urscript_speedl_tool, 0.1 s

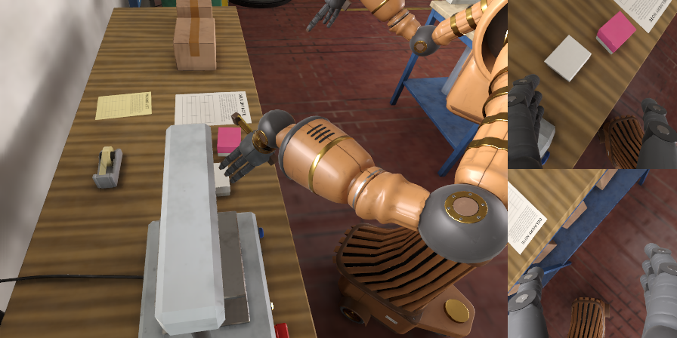R 277 542 1235, -40 91 10, 57 16 81, 126, tips 0 -75 145, 23 74 147, 0 74 147, -23 74 147. L 14 612 573, -21 86 47, 74 -17 65, 126, tips 0 76 145, 23 -74 147, 0 -74 147, -23 -74 147. Camera 807, 3 76 65, 100 -4 0

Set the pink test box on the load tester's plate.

speedl(in_tool([0.000, 0.000, 0.000, 0.00, 0.00, 0.00]), a=5) # right
rq_move(0) # right
set_thumb([0.000, 0.000, 0.000]) # right
set_index([0.000, 0.000, 0.000]) # right
set_middle([0.000, 0.000, 0.000]) # right
set_ring([0.000, 0.000, 0.000]) # right
speedl(in_tool([0.028, 0.052, 0.105, -0.21, 0.64, 0.12]), a=5) # left
rq_move(0) # left
set_thumb([0.000, 0.000, 0.000]) # left
set_index([0.000, 0.000, 0.000]) # left
set_middle([0.000, 0.000, 0.000]) # left
set_ring([0.000, 0.000, 0.000]) # left
